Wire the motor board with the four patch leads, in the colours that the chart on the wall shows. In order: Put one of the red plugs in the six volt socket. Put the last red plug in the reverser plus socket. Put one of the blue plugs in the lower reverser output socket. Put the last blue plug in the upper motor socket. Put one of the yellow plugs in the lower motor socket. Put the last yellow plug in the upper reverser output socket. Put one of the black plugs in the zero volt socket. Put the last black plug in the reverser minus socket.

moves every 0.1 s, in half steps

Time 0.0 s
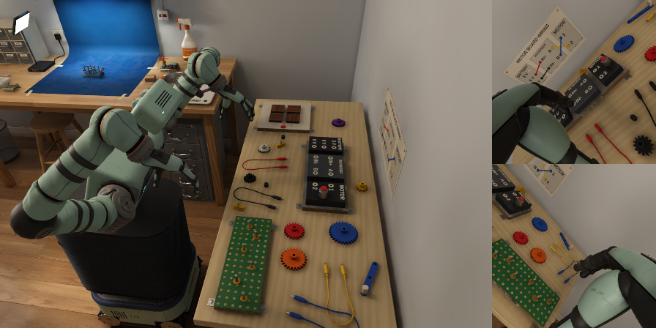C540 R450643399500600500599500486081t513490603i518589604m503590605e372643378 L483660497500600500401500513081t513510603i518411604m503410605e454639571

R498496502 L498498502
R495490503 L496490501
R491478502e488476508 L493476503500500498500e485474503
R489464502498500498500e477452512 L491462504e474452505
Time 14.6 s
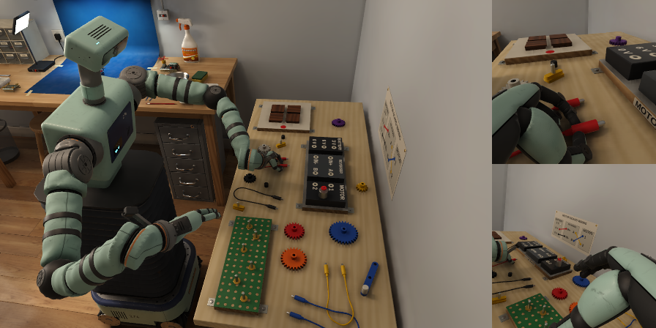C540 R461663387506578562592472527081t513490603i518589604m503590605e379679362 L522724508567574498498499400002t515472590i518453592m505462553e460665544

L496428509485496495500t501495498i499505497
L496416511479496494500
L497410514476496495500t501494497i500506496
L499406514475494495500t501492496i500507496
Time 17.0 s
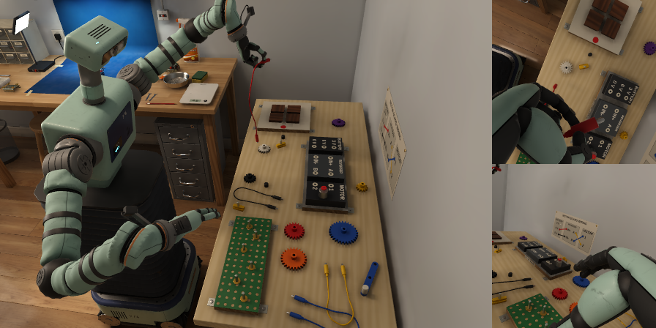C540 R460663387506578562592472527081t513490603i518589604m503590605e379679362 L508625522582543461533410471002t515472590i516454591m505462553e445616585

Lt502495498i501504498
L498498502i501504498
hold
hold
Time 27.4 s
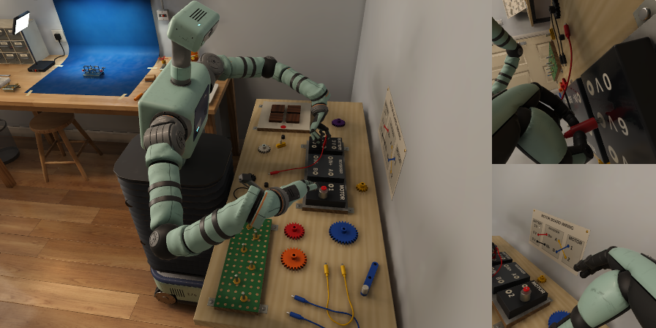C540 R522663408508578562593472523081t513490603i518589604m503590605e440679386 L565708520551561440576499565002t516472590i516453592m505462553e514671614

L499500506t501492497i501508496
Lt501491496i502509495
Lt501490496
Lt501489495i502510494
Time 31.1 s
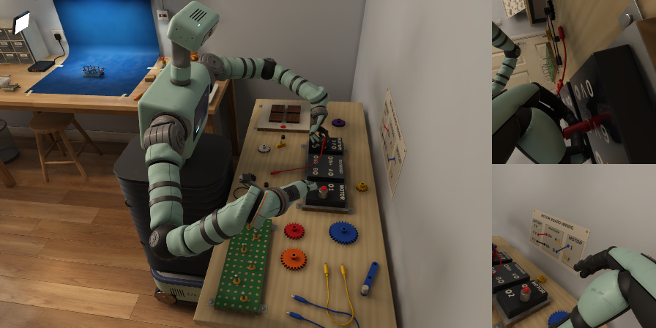C540 R522663408508578562593472523081t513490603i518589604m503590605e440679386 L565712521551561440576499565001t514471589i516452592m505462553e513672614

L496494501
Lt502488494i502513492
L498496502t502487493
Lt502486492i502515490
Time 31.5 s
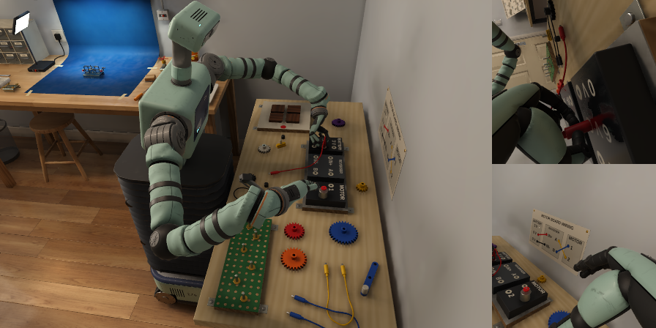C540 R522663408508578562593472523081t513490603i518589604m503590605e440679386 L565711521551561440576499565001t515471590i516452593m505462553e513672614

Lt502488494i502512493
Lt500496498i500504498
Lt500501500i500499500
Lt500502500
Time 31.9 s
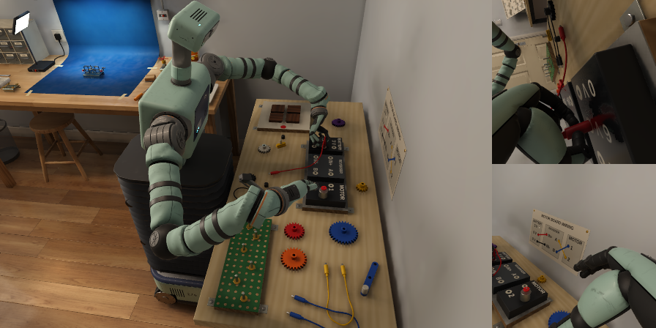C540 R522663408508578562593472523081t513490603i518589604m503590605e440679386 L565711521551561440576499565003t514472590i515451593m505462553e513672614

Lt500502500i500498500
Lt500502500i500498500
Lt500506501i500493499m500500501
Lt499509502i499491499m500501505
Lt500506500i499493499m500500505
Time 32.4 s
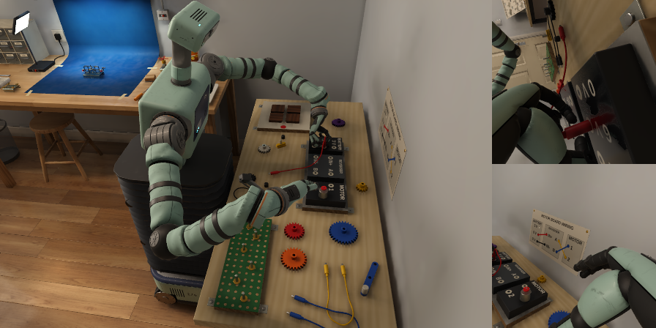C540 R522663408508578562593472523081t513490603i518589604m503590605e440679386 L565711521551561440576499565014t514480591i515444592m505463555e513672614

Lt500502500m500500505
Lm500500505
Lt500499500
L497496504t500499500m500501503
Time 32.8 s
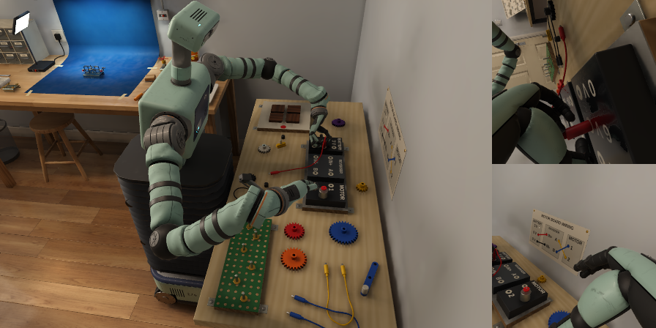C540 R522663408508578562593472523081t513490603i518589604m503590605e440679386 L565711521551561440576499565015t514480591i515442592m505463561e513672614

L493488507m500500502
L487480512
L479470512501498504500
L474464509504496511500
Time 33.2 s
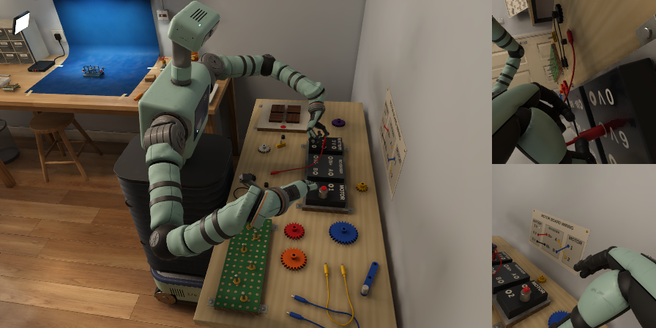C540 R522663408508578562593472523081t513490603i518589604m503590605e440679386 L563708522551562441576500565015t514479591i515442592m505463562e512670617

L471462504505492515500
L468462498507490518500
L467464491508488520500e508452502
L464470485511486525500
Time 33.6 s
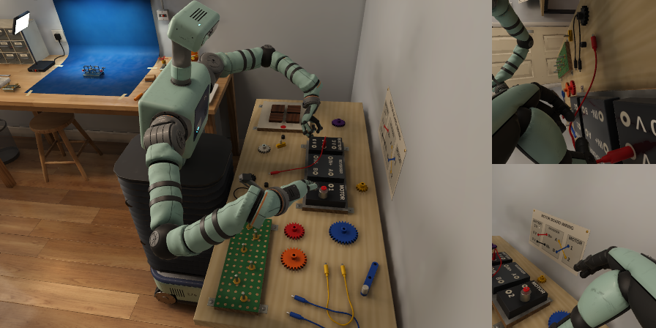C540 R522663408508578562593472523081t513490603i518589604m503590605e440679386 L556700522546572448570506571015t514479591i515442592m505463562e512660620

L462474478513486527500
L460480474512484529500
L459482471512482531500
L459486469512482531500
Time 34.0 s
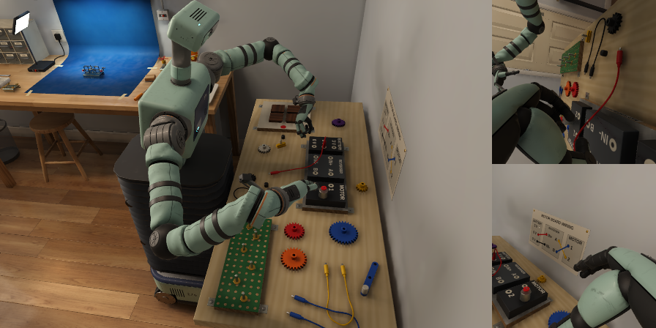C540 R522663408508578562593472523081t513490603i518589604m503590605e440679386 L547696517535585461558513580015t514479591i515442592m505463562e516651616

L457490469512482531500
L455494468512482531500
L457498471512484531500e519472465
L459500471512484531500
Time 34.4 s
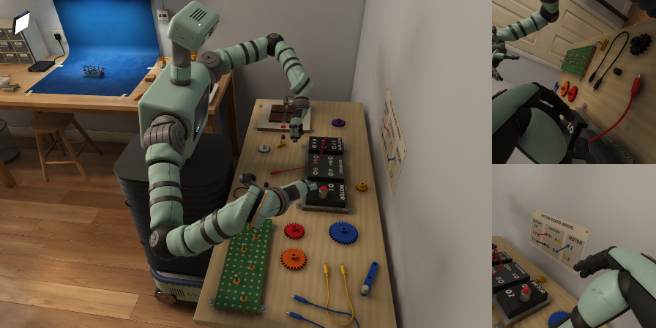C540 R522663408508578562593472523081t513490603i518589604m503590605e440679386 L536696509515595475541517590015t514479591i515442592m505463562e520644609

L461504472512482531500
L462510474512482531500
L464516476512482531500
L468520477512482529500
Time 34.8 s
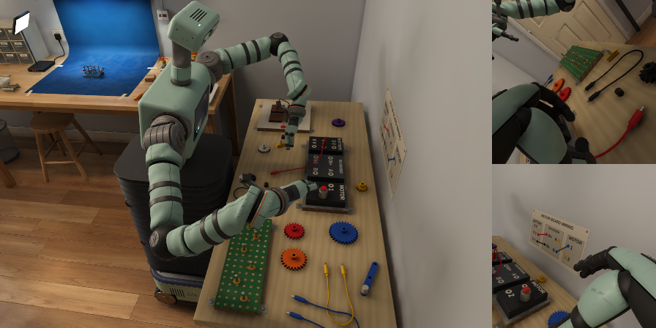C540 R522663408508578562593472523081t513490603i518589604m503590605e440679386 L528700503495599485524516596015t514479591i515442592m505463562e524640601

L471526480512482529500
L475530483512482531500
L480534486512482531500
L484536489512484531500e510518469
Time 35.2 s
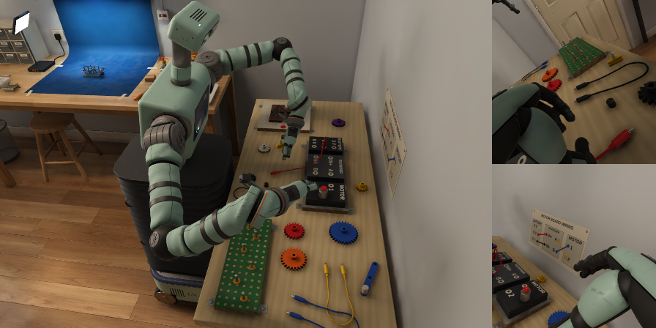C540 R522663408508578562593472523081t513490603i518589604m503590605e440679386 L522707499473596493507510599015t514479591i515442592m505463562e526643594

L489536494512484529500e510522471
L493534494513482527500e506528479
L496526497510486522500e503526484
L498516502505490517500e502518490
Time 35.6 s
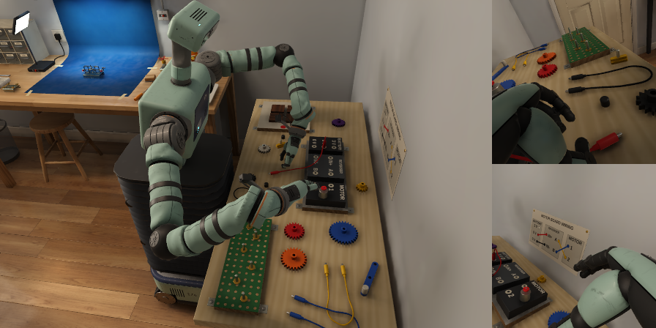C540 R522663408508578562593472523081t513490603i518589604m503590605e440679386 L521714498455589496495501600015t514479591i515442592m505463562e528647589

L497510504502494509500e501514494
hold
hold
hold
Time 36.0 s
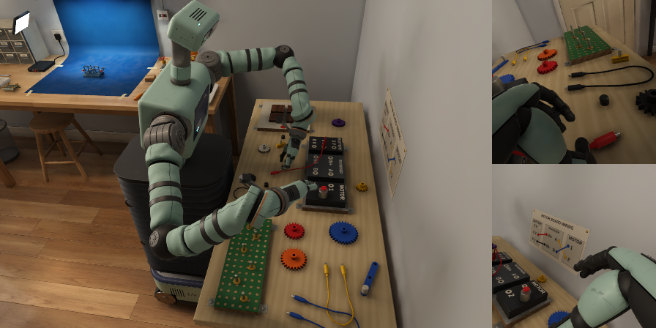C540 R522663408508578562593472523081t513490603i518589604m503590605e440679386 L521715498453588496493501600015t514479591i515442592m505463562e528648589

L489510502500500500500
L481524502
L477528501
L479526502500500500500
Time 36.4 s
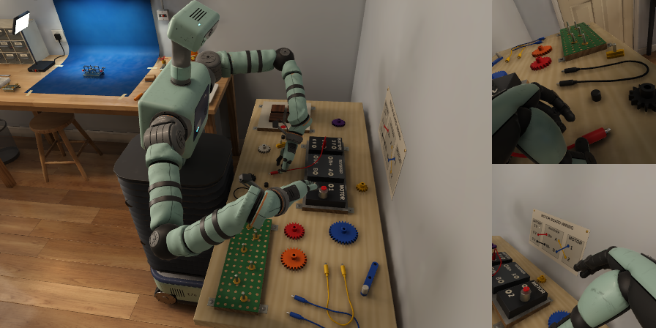C540 R522663408508578562593472523081t513490603i518589604m503590605e440679386 L517721498453588497493500600015t514479591i515442592m505463562e528651588

L485528501
L489526502
L494518501
L498508502
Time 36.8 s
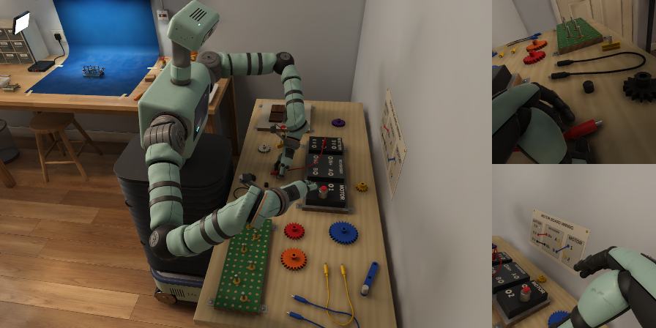C540 R522663408508578562593472523081t513490603i518589604m503590605e440679386 L515726498453588497493500600015t514479591i515442592m505463562e528655587

L500500502500500500500
hold
hold
L498498502t500497500i500503500
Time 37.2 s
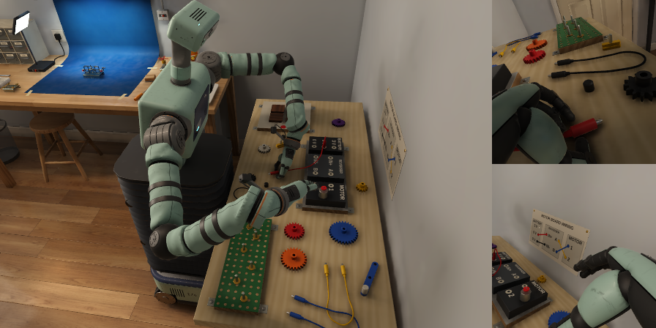C540 R522663408508578562593472523081t513490603i518589604m503590605e440679386 L516726498453588497493500600015t514479591i515442592m505463562e528655587

L498500502t500495500i500505500
Li500505500
Li500505500
Li500505500
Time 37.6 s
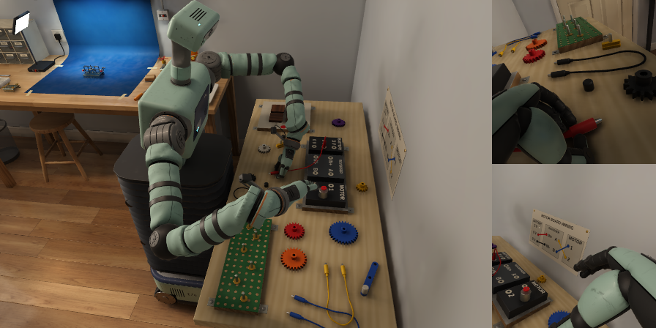C540 R522663408508578562593472523081t513490603i518589604m503590605e440679386 L516727498453588497493500600007t514475591i515447592m505463562e528655587

Lt501499500i501505500
Lt501498500i501505500
Lt500497500i500505500
Lt500499500i500503500
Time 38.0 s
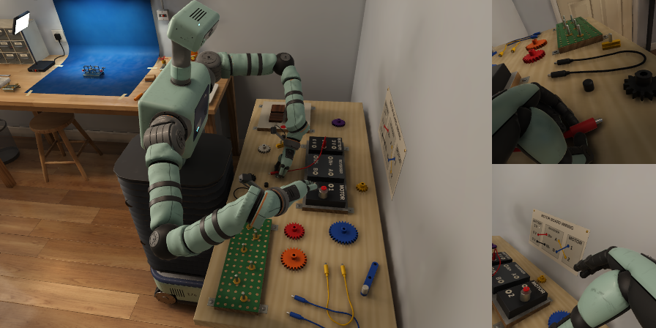C540 R522663408508578562593472523081t513490603i518589604m503590605e440679386 L516727498453588497493500600003t515473591i515452593m505463562e528655587

Lt500499499i500502498
Lt500497498i501504497m500500498
Lt500495497i501505496m500500497
hold
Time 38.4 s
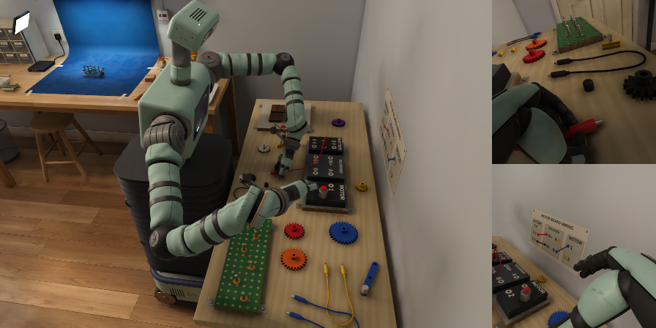C540 R522663408508578562593472523081t513490603i518589604m503590605e440679386 L516727498453588497493500600003t514473590i516453591m505463560e528655587

Lt501494497i501506497m500500497
L497496504t501493497i501507497
L497486504t502490496i502509496m500500497
L500472502500500498500i502510495
